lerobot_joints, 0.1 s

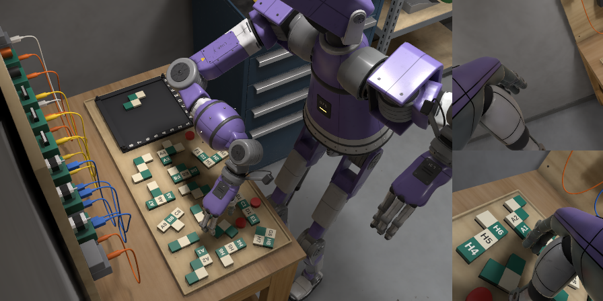R joints 77 25 -91 112 23 -84 86, 428 16 50, 0 0 -100, 100 10 0, 62, tips 15 8 125, 24 85 126, 6 85 126, -10 40 66. L joints 83 108 -26 124 106 -85 24, 302 385 433, 0 0 -100, -100 0 0, 96, tips 15 12 123, 21 -106 124, 4 -106 125, -13 -107 122. Torso joints 497. Base. Camera 914 570 1260, -42 -47 -77, -76 65 2
{"right_j1.pos": 76.9, "right_j2.pos": 24.6, "right_j3.pos": -91.3, "right_j4.pos": 112.2, "right_j5.pos": 22.9, "right_j6.pos": -83.9, "right_j7.pos": 85.6, "right_grip.pos": 65, "right_thumb_x.pos": 14.5, "right_thumb_y.pos": 7.9, "right_thumb_z.pos": 124.5, "right_index_x.pos": 24.0, "right_index_y.pos": 84.8, "right_index_z.pos": 125.6, "right_middle_x.pos": 6.4, "right_middle_y.pos": 85.1, "right_middle_z.pos": 125.5, "right_ring_x.pos": -9.8, "right_ring_y.pos": 40.4, "right_ring_z.pos": 65.7, "left_j1.pos": 83.2, "left_j2.pos": 108.4, "left_j3.pos": -26.2, "left_j4.pos": 123.7, "left_j5.pos": 105.9, "left_j6.pos": -85.1, "left_j7.pos": 24.4, "left_grip.pos": 100, "left_thumb_x.pos": 15.0, "left_thumb_y.pos": 12.0, "left_thumb_z.pos": 123.1, "left_index_x.pos": 21.1, "left_index_y.pos": -105.7, "left_index_z.pos": 124.2, "left_middle_x.pos": 4.0, "left_middle_y.pos": -106.2, "left_middle_z.pos": 125.3, "left_ring_x.pos": -12.5, "left_ring_y.pos": -106.9, "left_ring_z.pos": 121.5, "t1.pos": 497.2, "forward.pos": 0.0, "left.pos": 0.0, "turn_left.pos": 0.0}

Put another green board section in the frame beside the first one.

{"right_j1.pos": 76.7, "right_j2.pos": 23.8, "right_j3.pos": -91.2, "right_j4.pos": 111.6, "right_j5.pos": 22.8, "right_j6.pos": -84.3, "right_j7.pos": 85.9, "right_grip.pos": 65, "right_thumb_x.pos": 14.6, "right_thumb_y.pos": 7.5, "right_thumb_z.pos": 124.5, "right_index_x.pos": 24.0, "right_index_y.pos": 84.3, "right_index_z.pos": 125.6, "right_middle_x.pos": 6.4, "right_middle_y.pos": 85.2, "right_middle_z.pos": 125.5, "right_ring_x.pos": -9.9, "right_ring_y.pos": 40.4, "right_ring_z.pos": 65.8, "left_j1.pos": 83.3, "left_j2.pos": 108.5, "left_j3.pos": -26.2, "left_j4.pos": 123.7, "left_j5.pos": 106.0, "left_j6.pos": -85.0, "left_j7.pos": 24.3, "left_grip.pos": 100, "left_thumb_x.pos": 15.0, "left_thumb_y.pos": 12.0, "left_thumb_z.pos": 123.1, "left_index_x.pos": 21.1, "left_index_y.pos": -105.7, "left_index_z.pos": 124.2, "left_middle_x.pos": 4.0, "left_middle_y.pos": -106.2, "left_middle_z.pos": 125.3, "left_ring_x.pos": -12.6, "left_ring_y.pos": -106.9, "left_ring_z.pos": 121.5, "t1.pos": 497.2, "forward.pos": 0.0, "left.pos": 0.0, "turn_left.pos": 0.0}
